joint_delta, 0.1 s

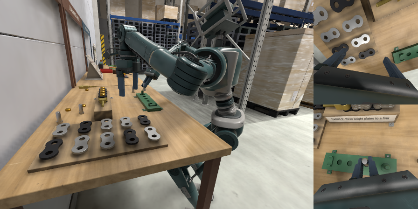R joints 113 14 -113 105 -93 34 32, 445 105 103, 28 56 -78, 90 -43 1, 16. L joints 105 96 -81 117 -79 112 35, 301 447 163, 0 -1 -100, 20 -98 1, 110. Torso joints 329. Base. Camera -65 911 307, 43 -84 -33, -88 -46 4

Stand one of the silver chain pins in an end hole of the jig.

R506443517523448506588484 B500500500
